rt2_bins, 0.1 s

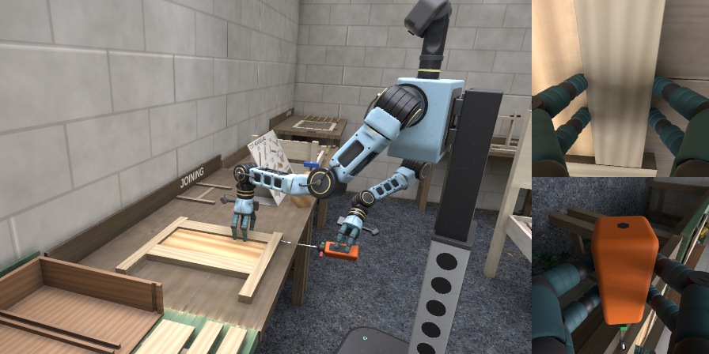R 195 164 791, -3 83 -56, -19 54 82, 34, tips 18 -23 129, 19 27 131, -19 27 131, -19 -23 129. L 516 288 804, -3 7 -100, 32 -94 -8, 52, tips 18 33 130, 19 -36 131, -19 -36 131, -19 33 131. Base. Camera -151 1181 1376, 52 -80 -31, -83 -56 4

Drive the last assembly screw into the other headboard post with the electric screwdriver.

0 130 128 128 128 128 128 211 128 128 128 128 128 128 128 128 128 128 128 128 128 128 128 128 128 128 168 128 128 128 128 128 128 128 128 128 128 128 128 128 128 128
